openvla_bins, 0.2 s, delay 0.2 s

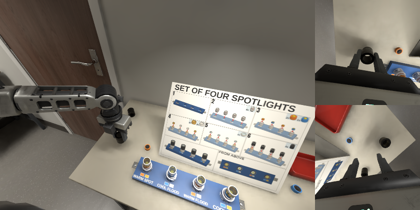R 462 263 300, 0 74 67, 52 57 -63, 54. L -155 130 526, 0 74 67, 95 22 -24, 35. Base. Camera 509, 0 -74 -67

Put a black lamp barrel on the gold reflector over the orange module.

128 128 128 128 128 128 125 151 127 99 128 128 128 59 128 128 128
